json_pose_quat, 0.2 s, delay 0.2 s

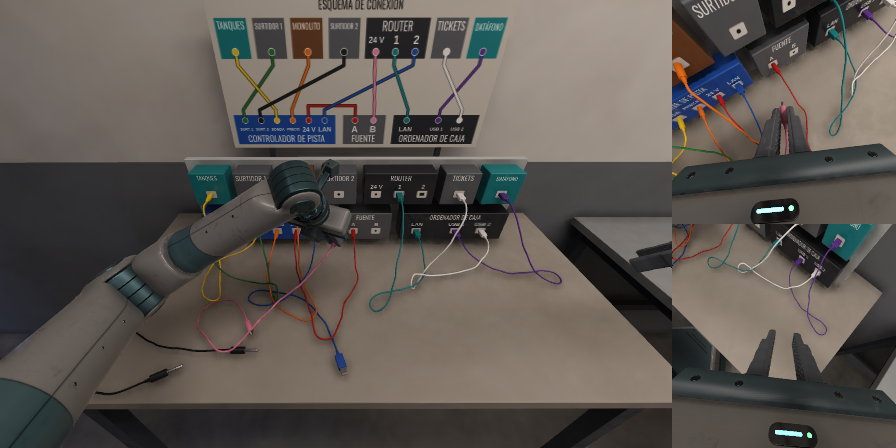R 504 -552 245, 47 33 -82, 58 -82 0, 30. L 661 0 163, 52 -24 -82, -41 -91 0, 12. Base. Head 0 36. Camera 140 -1 589, 81 0 -59, 0 -100 0
{"right": {"position": [0.504, -0.552, 0.245], "rotation": [0.093, -0.909, -0.289, -0.286], "gripper": 0.030}, "left": {"position": [0.661, 0.000, 0.163], "rotation": [0.064, 0.933, -0.201, 0.292], "gripper": 0.012}, "base": [0.000, 0.000, 0.000], "head": [-0.002, 0.628]}

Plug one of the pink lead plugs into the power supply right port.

{"right": {"rotation": [0.094, -0.909, -0.289, -0.286]}, "left": {"position": [0.707, -0.112, 0.131], "rotation": [0.017, 0.951, -0.057, 0.302], "gripper": 0.000}}
